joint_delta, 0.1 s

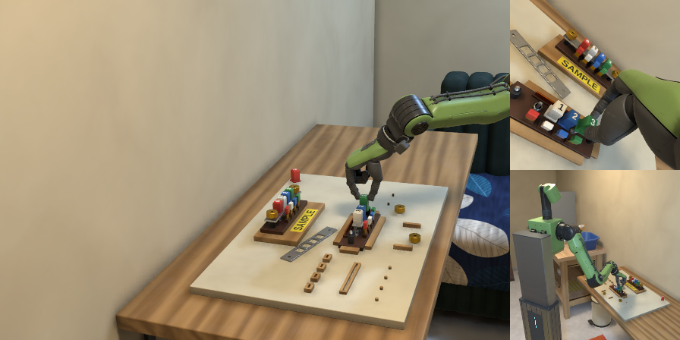R joints -10 32 104 -71 48, 408 -402 915, -8 -10 -99, 79 -61 0, 6, tips 14 31 125, 15 60 126, 6 44 69, -10 41 61. Torso joints 868. Base. Camera 945 898 1491, -20 -92 -34, -97 23 -5

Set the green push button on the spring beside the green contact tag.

R498502501500502494t500506499i501494498m500500500r500500500 B500500500
